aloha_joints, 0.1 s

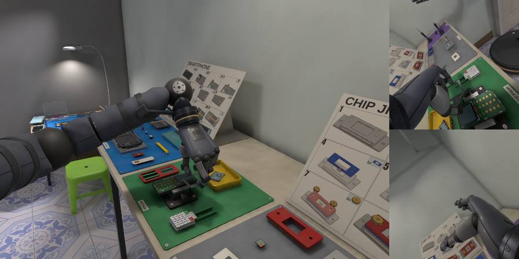R joints 39 45 -41 133 -18 -42 142, 531 -84 284, 52 85 9, 76 -51 41, 96, tips 15 -12 123, 21 106 124, 4 106 125, -13 107 122, -28 104 102. L joints 38 69 -16 78 105 -100 -73, 467 473 62, 1 0 -100, -24 97 0, 21, tips 17 -21 107, 17 -71 108, 6 -44 65, -10 -41 58, -21 -40 53. Torso joints 554. Camera 314 -10 406, 28 88 -38, 95 -30 1
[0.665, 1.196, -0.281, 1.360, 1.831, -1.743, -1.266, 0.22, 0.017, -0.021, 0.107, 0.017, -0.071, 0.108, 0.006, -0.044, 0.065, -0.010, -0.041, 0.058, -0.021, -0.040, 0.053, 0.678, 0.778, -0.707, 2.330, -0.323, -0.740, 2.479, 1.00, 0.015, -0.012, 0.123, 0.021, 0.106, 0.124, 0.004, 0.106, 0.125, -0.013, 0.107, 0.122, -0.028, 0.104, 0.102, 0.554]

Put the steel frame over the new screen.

[0.675, 1.216, -0.276, 1.245, 1.822, -1.794, -1.376, 0.07, 0.017, -0.029, 0.105, 0.018, -0.063, 0.105, 0.006, -0.044, 0.064, -0.010, -0.041, 0.057, -0.021, -0.041, 0.052, 0.678, 0.779, -0.707, 2.329, -0.323, -0.740, 2.479, 1.00, 0.015, -0.012, 0.123, 0.021, 0.106, 0.124, 0.004, 0.106, 0.125, -0.013, 0.107, 0.122, -0.028, 0.104, 0.102, 0.554]
